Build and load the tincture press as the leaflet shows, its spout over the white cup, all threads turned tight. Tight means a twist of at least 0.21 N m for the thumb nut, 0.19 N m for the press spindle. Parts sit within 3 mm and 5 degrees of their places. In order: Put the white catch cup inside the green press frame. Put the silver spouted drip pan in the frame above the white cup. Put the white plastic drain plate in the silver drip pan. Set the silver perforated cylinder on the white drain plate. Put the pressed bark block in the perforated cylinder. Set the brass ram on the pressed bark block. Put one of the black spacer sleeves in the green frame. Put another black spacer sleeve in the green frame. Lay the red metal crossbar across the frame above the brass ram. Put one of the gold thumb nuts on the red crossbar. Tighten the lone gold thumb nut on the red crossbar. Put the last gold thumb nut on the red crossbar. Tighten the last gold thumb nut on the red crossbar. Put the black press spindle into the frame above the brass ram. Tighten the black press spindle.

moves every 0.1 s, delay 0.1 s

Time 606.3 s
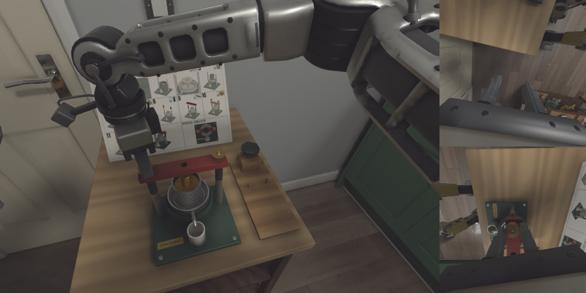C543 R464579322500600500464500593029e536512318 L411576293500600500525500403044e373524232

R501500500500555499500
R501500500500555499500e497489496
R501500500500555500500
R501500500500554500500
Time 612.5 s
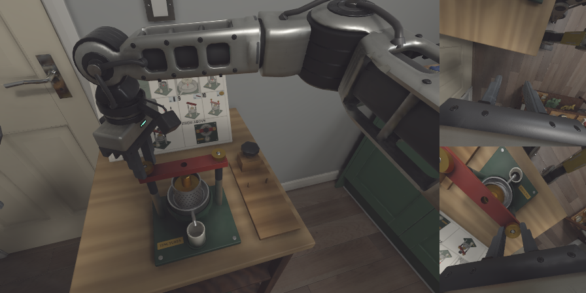C543 R465579322500600500474500403029e537519319 L411576293500600500525500403044e373524232

R500500501500500499500
hold
hold
R500500501500508500500
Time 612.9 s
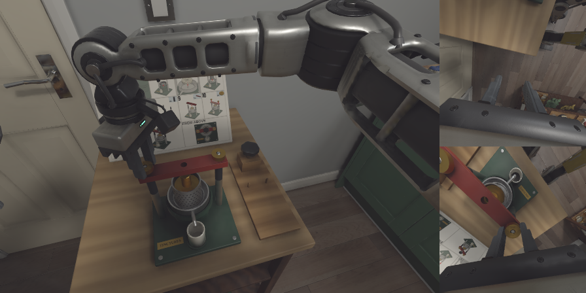C543 R464579322500600500474500403029e536519319 L411576293500600500525500403044e373524232

R500500501501518500500
R500500501501532500500
R500500501500544500500
R500500501500550500500
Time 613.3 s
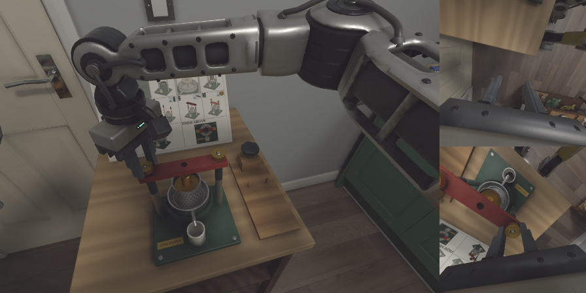C543 R464579322500600500450500414029e536519319 L411576293500600500525500403044e373524232

R500500501500552500500
R500500501501553500500
R500500501501552500500e499491498
R501500501500552500500
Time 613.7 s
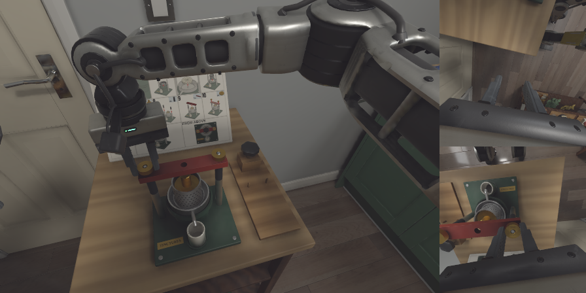C543 R464579322500600500404500472029e536518319 L411576293500600500525500403044e373524232

R501500501500552500500
R501500501500552500500
R501500501500552500500
R501500501500552500500
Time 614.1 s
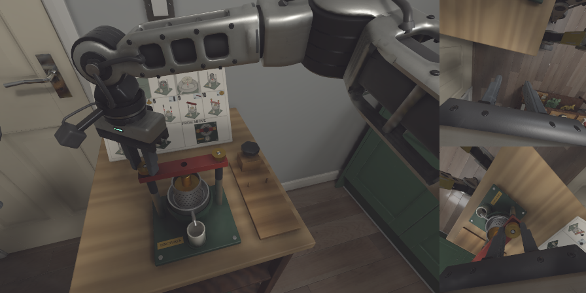C543 R464578322500600500412500547029e536514318 L411576293500600500525500403044e373524232

R501500501500552499500
R501500501500552499500
R501500501500552499500e498490497
R501500501500552500500
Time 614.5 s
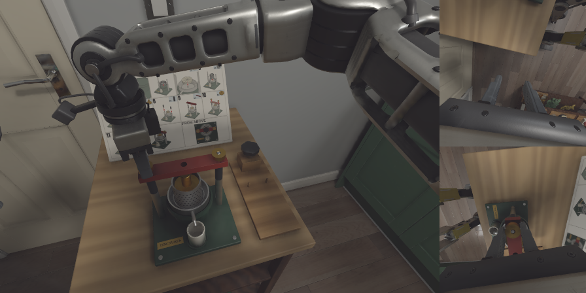C543 R464579322500600500470500595029e536512318 L411576293500600500525500403044e373524232

R501500500500552500500
R501500500500552499500
R501500500500552499500
R501500500500552499500
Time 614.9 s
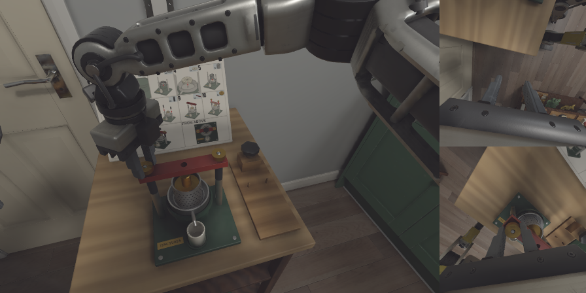C543 R464579322500600500545500589029e535509317 L411576293500600500525500403044e373524232

R501500500500552500500
R501500500500552500500e497488495
R501500500500551499500
R501500500500551499500
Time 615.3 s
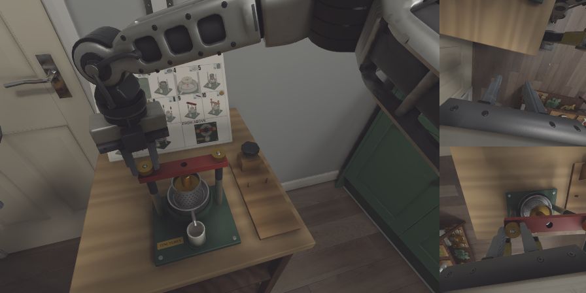C543 R464579323499600500595501531029e534505315 L411576293500600500525500403044e373524232

R501500500500552499500
R501500500500552499500
R501500500500551500500
R501500500500551500500
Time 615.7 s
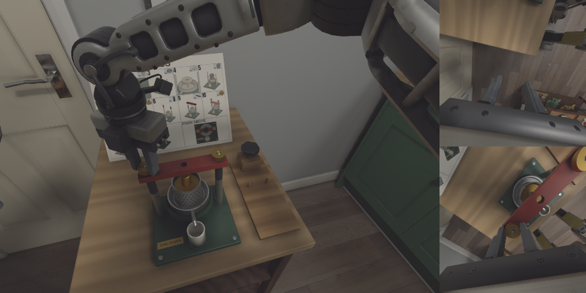C543 R464579323500600500590500455029e532501313 L411576293500600500525500403044e373524232

R501500500500550499500
R500500500500541499500
R500500500500529499510
R500500500500516500508
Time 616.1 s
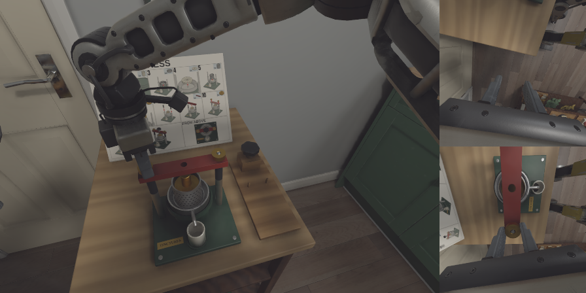C543 R464579323500600500539500408029e530497310 L411576293500600500525500403044e373524232

hold
hold
R500500500500498500500
R500500500500492500500
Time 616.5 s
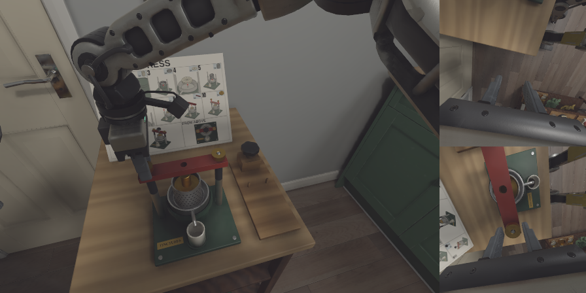C543 R464579322500600500526500403037e530496310 L411576293500600500525500403044e373524232

R500500500500483500500
R500500500500468500500
R500500500500455500500
R500501500500450500500
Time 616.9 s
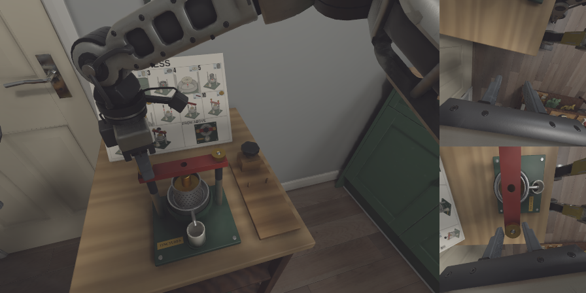C543 R464579323500600500551500414037e531498311 L411576293500600500525500403044e373524232

R500500500500449500500
R500500500500449500500
R500500500500449500500e503507504
R500500500500448500500
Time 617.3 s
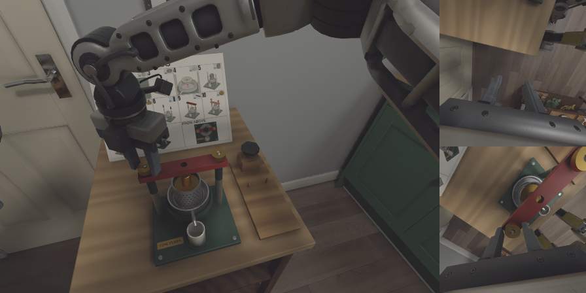C543 R465579322500600500596500473037e533502314 L411576293500600500525500403044e373524232

R500500500500448500500
R500500500500449500500
R500500500500449500500
R500500500500449500500
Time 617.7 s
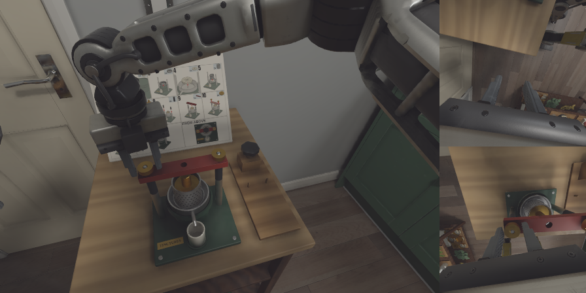C543 R465579323500600500588500548037e534506316 L411576293500600500525500403044e373524232

R500500500500449500500
R500500500500448500500
R500500500500448500500
R500500500500449500500e501504501
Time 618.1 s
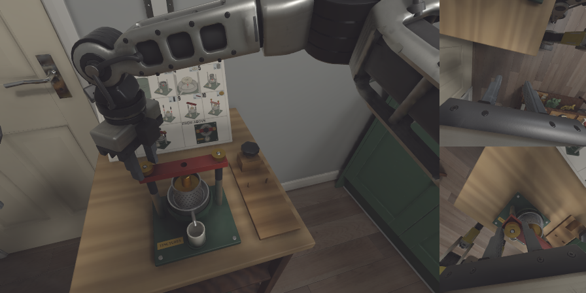C543 R465579323500600500529500596037e535510317 L411576293500600500525500403044e373524232

R500500500500449500500
R500500500500449500500
R500500500500449500500
R500500500500448500500
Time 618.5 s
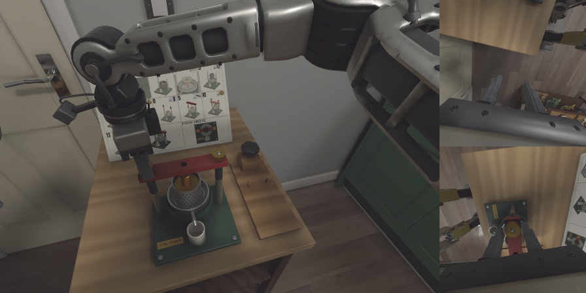C543 R465579323500600500454500589037e536512318 L411575293500600500525500403044e373524232

R500500500500448500500
R500501500500449500500
R500500500500449500500
R500500500500449500500e500503501
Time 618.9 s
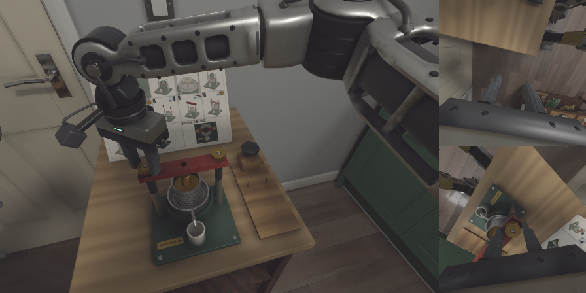C543 R465579323500600500405500531037e536516319 L411575293500600500525500403044e373524232

R500500500500449500500
R500500500500448500500
R500500500500448499500
R500500500500449499500
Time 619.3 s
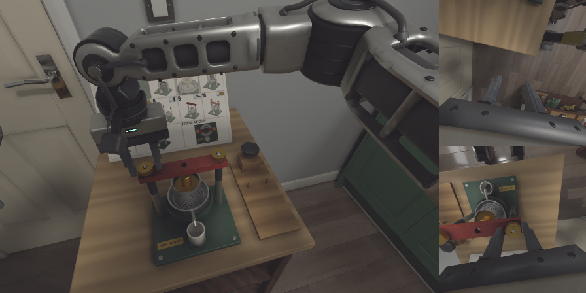C543 R465579323500600500406500465037e537518319 L411576293500600500525500403044e373524232

R499500499500451500500
R500500500500459500500
R501500500500470500500
R500500500500484500500
